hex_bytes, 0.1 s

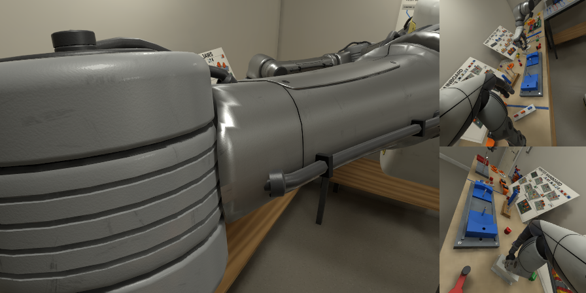R 46 458 1021, 0 100 0, -92 0 -39, 5, tips 16 34 134, 17 63 135, 7 47 75, -11 44 67. L -128 350 553, 0 100 0, 7 0 -100, 90, tips 10 2 134, 26 -104 135, 7 -104 135, -11 -44 71. Base. Camera 533, 0 45 89, 100 0 0

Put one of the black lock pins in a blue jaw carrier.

7F480775A800800800FFF8008008008008008008018027ED80080D7E8800800800800800800218800800800800800800800800800800800800800800800
